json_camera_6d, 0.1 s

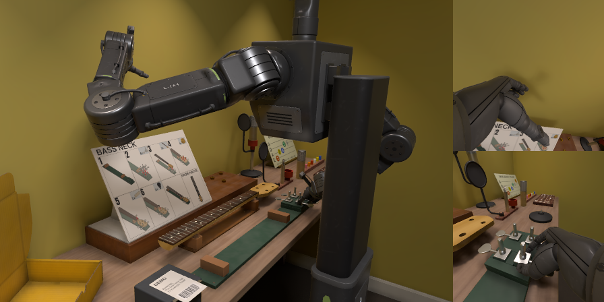R 304 204 1449, -53 66 53, 56 -20 81, 13, tips 15 22 105, 14 57 105, 6 38 52, -9 36 47, -18 35 42. L -294 -225 1113, 40 26 88, 92 -11 -38, 81, tips 13 10 103, 18 -89 104, 3 -89 105, -11 -90 102, -24 -88 86. Base. Camera 525, 3 -97 -24
{"right": {"position": [0.304, 0.204, 1.449], "rotation": [-0.642, -0.721, 0.260, 0.555, -0.203, 0.806], "gripper": 0.013, "thumb": [0.015, 0.022, 0.105], "index": [0.014, 0.057, 0.105], "middle": [0.006, 0.038, 0.052], "ring": [-0.009, 0.036, 0.047], "little": [-0.018, 0.035, 0.042]}, "left": {"position": [-0.294, -0.225, 1.113], "rotation": [0.001, -0.958, 0.287, 0.916, -0.114, -0.384], "gripper": 0.081, "thumb": [0.013, 0.010, 0.103], "index": [0.018, -0.089, 0.104], "middle": [0.003, -0.089, 0.105], "ring": [-0.011, -0.090, 0.102], "little": [-0.024, -0.088, 0.086]}, "base": [0.000, 0.000, 0.000]}

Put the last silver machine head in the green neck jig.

{"right": {"position": [0.304, 0.206, 1.449], "rotation": [-0.642, -0.721, 0.260, 0.555, -0.203, 0.806], "gripper": 0.000, "thumb": [0.016, 0.041, 0.099], "index": [0.016, 0.039, 0.099], "middle": [0.006, 0.038, 0.052], "ring": [-0.009, 0.036, 0.047], "little": [-0.018, 0.035, 0.042]}, "left": {"position": [-0.294, -0.225, 1.113], "rotation": [0.001, -0.958, 0.287, 0.916, -0.114, -0.384], "gripper": 0.081, "thumb": [0.013, 0.010, 0.103], "index": [0.018, -0.089, 0.104], "middle": [0.003, -0.089, 0.105], "ring": [-0.011, -0.090, 0.102], "little": [-0.024, -0.088, 0.086]}, "base": [0.000, 0.000, 0.000]}
